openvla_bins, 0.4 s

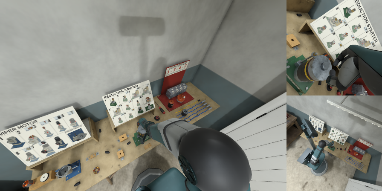R 12 237 736, 17 54 83, -58 -63 52, 7, tips 18 31 106, 18 63 108, 7 44 74. Base. Head 62 50. Camera 961, 0 -64 -77

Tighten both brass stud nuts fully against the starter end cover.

147 129 146 127 134 137 18 128 128 128 128 128 128 128 128 128 128 128 128 128 128
